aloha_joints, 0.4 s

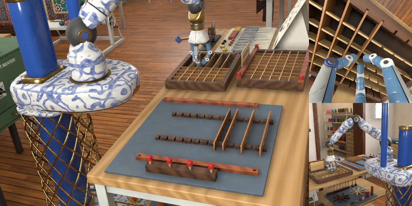R joints -45 47 12 91 -16 45 -25, 367 404 60, 2 -5 -100, -2 100 -5, 16, tips 0 -17 146, 13 8 146, -13 8 146. Torso joints 579. Base. Camera 871 -1140 671, -39 81 -44, 92 38 -12
[-0.791, 0.823, 0.215, 1.588, -0.283, 0.794, -0.442, 0.11, 0.000, -0.017, 0.146, 0.013, 0.008, 0.146, -0.013, 0.008, 0.146, 0.579, 0.000, 0.000, 0.000]

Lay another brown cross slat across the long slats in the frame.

[-0.775, 0.794, 0.215, 1.605, -0.273, 0.804, -0.438, 0.12, 0.000, -0.016, 0.147, 0.013, 0.008, 0.147, -0.014, 0.007, 0.146, 0.579, 0.000, 0.000, 0.000]
